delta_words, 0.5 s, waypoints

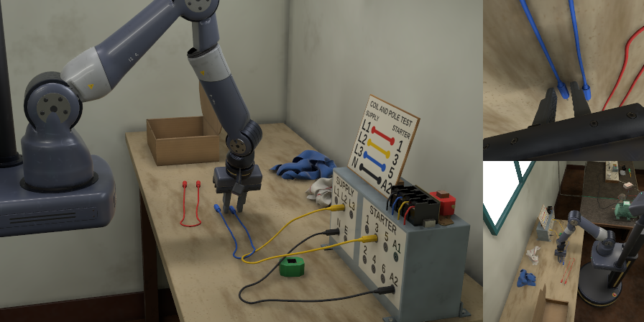R -17 627 1507, -12 93 36, -96 -1 -28, 25. Base. Camera 643, 0 32 95, 100 -1 0

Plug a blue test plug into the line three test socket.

R right 0 tipaway 0 close 25 B500500500
